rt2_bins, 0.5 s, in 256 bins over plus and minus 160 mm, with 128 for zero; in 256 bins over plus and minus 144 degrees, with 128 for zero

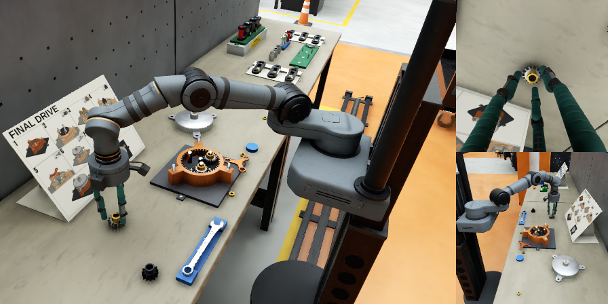R 582 382 42, 0 1 -100, -94 35 1, 50. Base. Camera 59 974 818, 26 -77 -58, -92 -38 8

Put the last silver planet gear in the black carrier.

0 128 129 125 128 128 128 165 128 128 128
